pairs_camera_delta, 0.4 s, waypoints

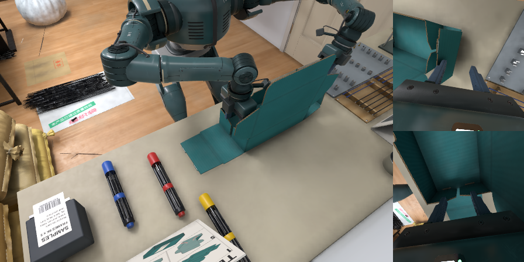R 121 -30 748, 2 60 80, 51 68 -52, 56. L 442 -192 849, -28 71 64, 82 -18 55, 55. Base. Camera 666, -1 -61 -80

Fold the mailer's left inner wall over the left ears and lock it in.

R: position x=-1 y=+10 z=+11 rotation rx=+1.0 ry=-0.8 rz=+0.4 grip=+2 | L: position x=-56 y=+24 z=-26 rotation rx=-2.6 ry=-3.5 rz=+2.6 grip=+24 | base forward=+0 left=+0 turn_left=+0.0
